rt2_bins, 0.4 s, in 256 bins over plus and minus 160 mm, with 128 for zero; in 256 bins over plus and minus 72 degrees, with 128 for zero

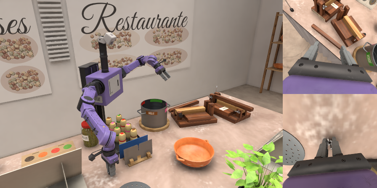R 460 -712 16, 0 0 -100, -86 51 0, 18. L 546 209 266, 70 -9 -71, -12 -99 0, 70. Base. Camera 889 -1373 752, -33 87 -37, 94 34 -3

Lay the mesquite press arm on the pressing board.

0 136 135 186 125 130 135 255 168 131 99 128 128 153 66 128 128 128
